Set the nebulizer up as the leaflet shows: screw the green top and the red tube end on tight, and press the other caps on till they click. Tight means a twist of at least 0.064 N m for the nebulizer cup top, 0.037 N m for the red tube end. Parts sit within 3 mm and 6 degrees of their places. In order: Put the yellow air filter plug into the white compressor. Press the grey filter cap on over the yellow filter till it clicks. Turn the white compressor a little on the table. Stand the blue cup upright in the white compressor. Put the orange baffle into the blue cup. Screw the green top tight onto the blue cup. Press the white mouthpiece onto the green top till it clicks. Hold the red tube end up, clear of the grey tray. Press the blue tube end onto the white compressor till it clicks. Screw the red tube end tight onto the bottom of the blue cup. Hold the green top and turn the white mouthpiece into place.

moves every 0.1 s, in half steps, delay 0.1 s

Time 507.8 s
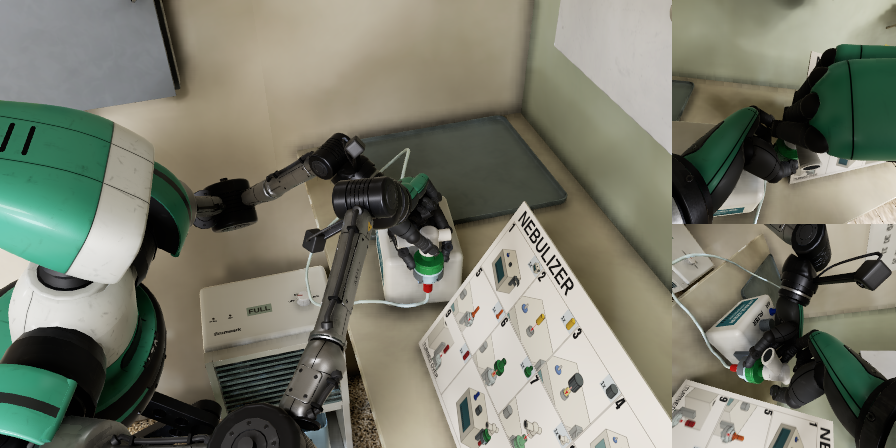C539 R524671444558581507493496600027t514518624i515576625m507544569r490541561l478540555e473653340 L524684445518560422403500477024t516479624i516426625m506455563r490457556l478458551e435709516

Rr500499503l500500502
Rm500500501r500500502l500500501
Rm500500501
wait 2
R500502500
R502502502
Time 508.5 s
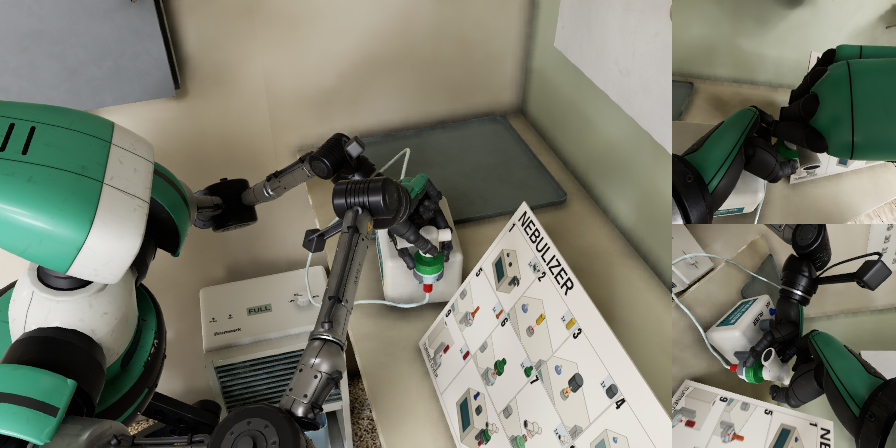C539 R524671444558581507493496600026t515518624i515576625m506543574r490540566l479539559e473653340 L524684446519560422403500477024t516479624i516426625m506455563r490457556l478458551e435709516

Re498496498
hold
R500500500
hold
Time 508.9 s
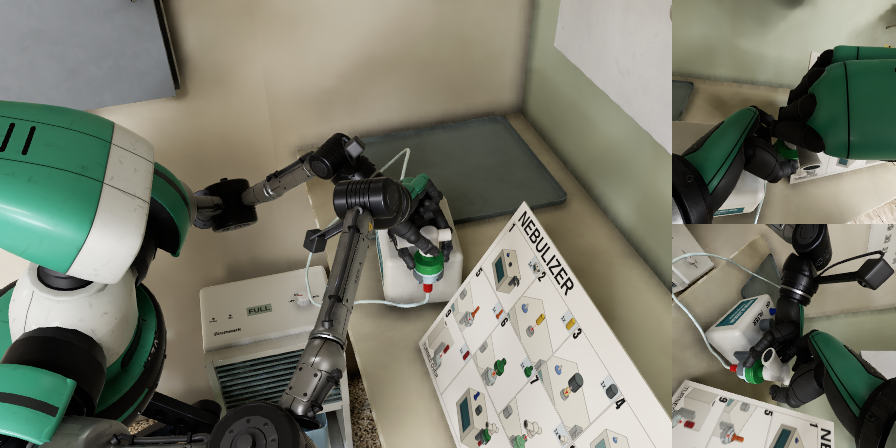C539 R524671445558581507493496600026t515518624i515576625m506543574r490540566l479539559e473652340 L524684446519560422403500477024t516479624i516426625m506455563r490457556l478458551e435709516

R496494500
R490480499
R484466498
R482460498
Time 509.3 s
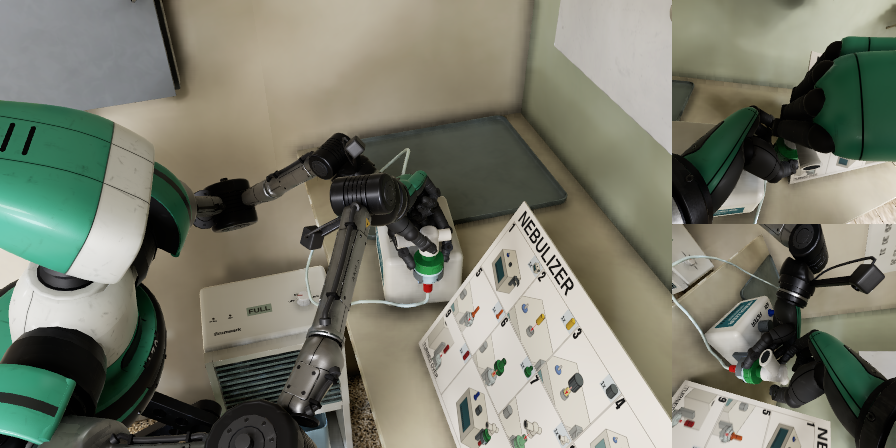C539 R523669445558581507493496600026t515518624i515576625m506543574r490540566l479539559e473652340 L524684446519560422403500477024t516479624i516426625m506455563r490457556l478458551e435709516

R482458498
R484462498
R488474499
R494486499
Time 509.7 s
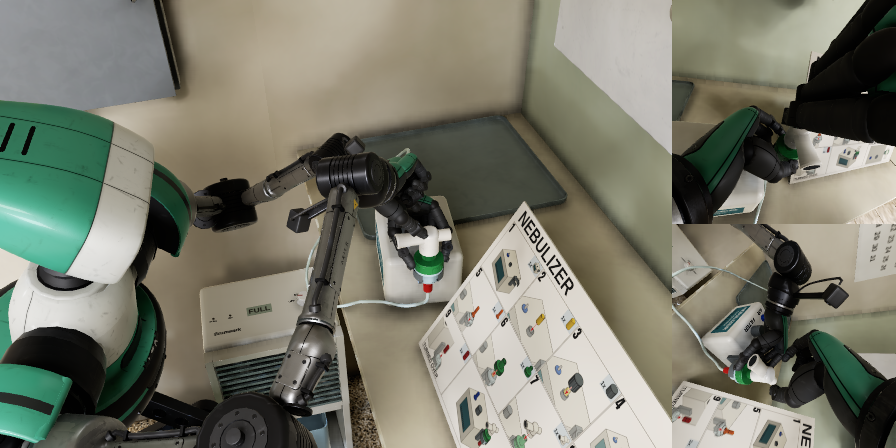C539 R520661444558581507493496600026t515518624i515576625m506543574r490540566l479539559e472648340 L524684446519560422403500477024t516479624i516426625m506455563r490457556l478458551e435709516

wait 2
Lt501478495i502522495
Lt500493499i500508499
Lt500501500i500499500
Lt500501500i500499500
Lt500501500i500498500
Lt500502500i500498500
Lt500507500i500495500m500501502r500501501l500501501
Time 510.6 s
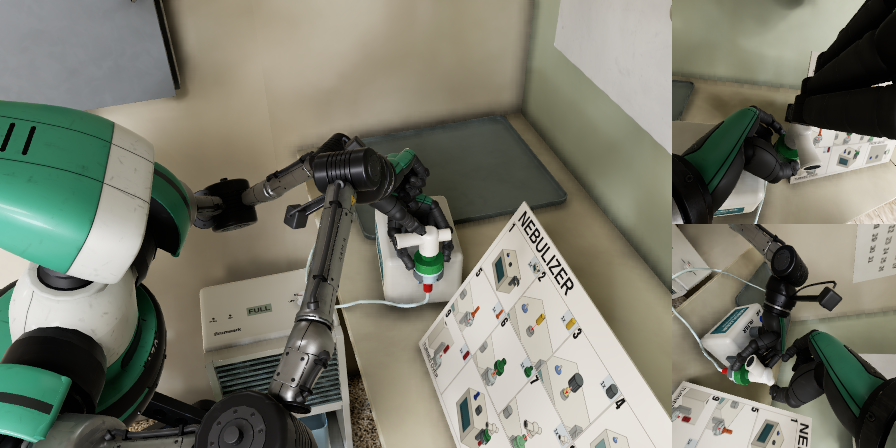C539 R519660444558581507493496600026t515518624i515576625m506543574r490540566l479539559e472647340 L524684446518560422403500477028t516482625i516424625m506455563r490457556l478458551e435709516

Lt499509500i500492500m500501505r500502504
Lt499506500i500495500m500502507r500501503l500502505
Lm500501507r500501507l500501504
Lm500500506r500501505l501502504
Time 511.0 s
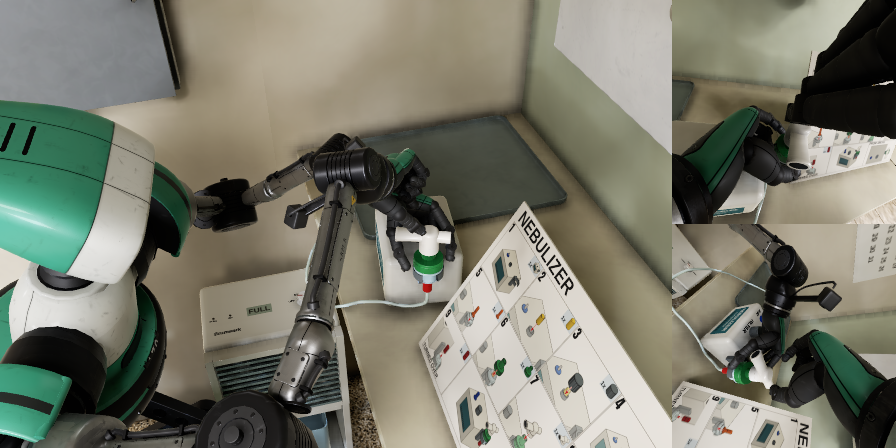C539 R519660444558581507493496600026t515518624i515576625m506543574r490540566l479539559e472647340 L524684446518560422403500477038t516490625i516417625m506456568r490459559l478460553e435709516

Lr500501505l501501503
hold
Lm500500501l500500502
hold
Ll500500501
Ll500499501
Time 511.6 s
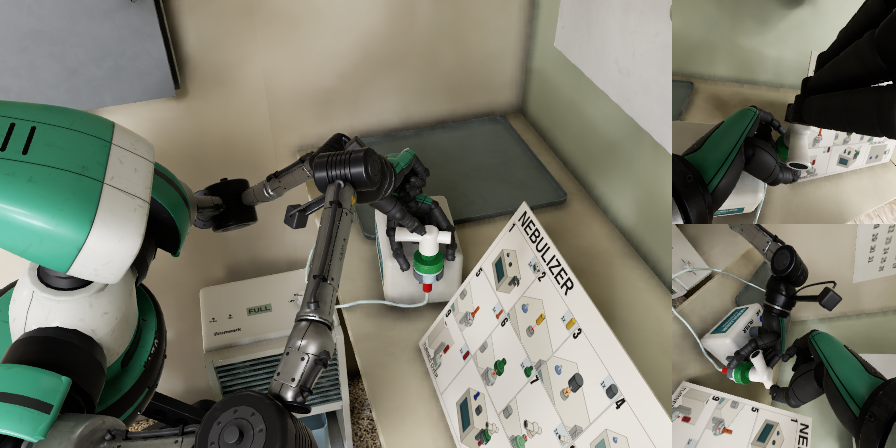C539 R519660444558581507493496600026t515518624i515576625m506543574r490540566l479539559e472647340 L524684446518560422403500477038t515490625i516417625m506456574r490460566l479462558e435709516

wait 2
Lt500496500i500505500
hold
Lt500496500i500505500
Lt500497500i500505500
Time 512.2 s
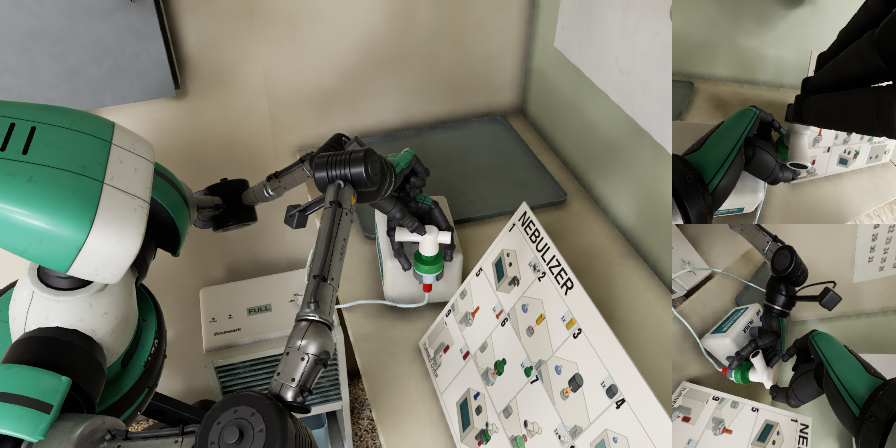C539 R519660444558581507493496600026t515518624i515576625m506543574r490540566l479539559e472647340 L524684446518560422403500477033t515487625i516421625m506457574r490460566l478461559e435709516

Lt499496500i499505500
Lt500496500i500505500
Lt500496500i499500500
Lt500495500
